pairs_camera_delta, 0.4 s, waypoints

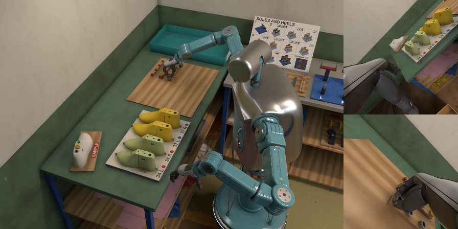R -12 -253 2348, 3 74 67, -92 -24 30, 8, tips 16 36 124, 24 58 125, 6 60 125. L 66 287 1536, 3 74 68, 91 26 -32, 96, tips 15 12 123, 21 -106 124, 4 -106 125. Base. Camera 2246, -3 -74 -67

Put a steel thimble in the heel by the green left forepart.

R: position x=-5 y=-70 z=-76 rotation rx=+0.1 ry=-0.4 rz=-0.2 grip=-8 thumb thumb_x=+1 thumb_y=+9 thumb_z=-3 index index_x=+0 index_y=-3 index_z=-1 middle middle_x=+0 middle_y=-5 middle_z=-2 | L: position x=+0 y=+0 z=+0 rotation rx=+0.0 ry=-0.1 rz=+0.1 thumb thumb_x=+0 thumb_y=+0 thumb_z=+0 index index_x=+0 index_y=+0 index_z=+0 middle middle_x=+0 middle_y=+0 middle_z=+0 | base forward=+0 left=+0 turn_left=+0.0
